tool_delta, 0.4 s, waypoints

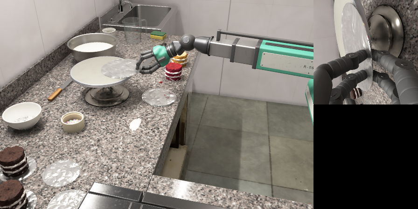R -83 637 1292, -88 48 2, 48 88 -1, 0, tips 19 -4 144, 18 8 147, -18 9 147, -18 -5 146. Camera 1632, 0 55 84, 100 0 0

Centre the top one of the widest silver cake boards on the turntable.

R500506502497500500501t500519488i500467480m500470482r500530480
